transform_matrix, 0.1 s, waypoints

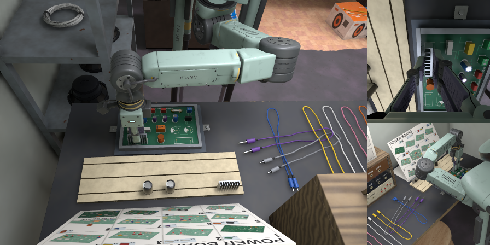R 662 -158 62, 0 0 -100, -97 -25 0, 13. Base. Camera 1051 11 694, -59 -5 -81, -18 98 6
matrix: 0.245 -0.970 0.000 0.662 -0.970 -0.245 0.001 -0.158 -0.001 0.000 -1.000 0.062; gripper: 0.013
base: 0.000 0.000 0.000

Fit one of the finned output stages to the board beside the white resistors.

matrix: 0.244 -0.970 -0.007 0.662 -0.970 -0.244 -0.003 -0.158 0.002 0.007 -1.000 0.061; gripper: 0.024
base: 0.001 0.000 0.000
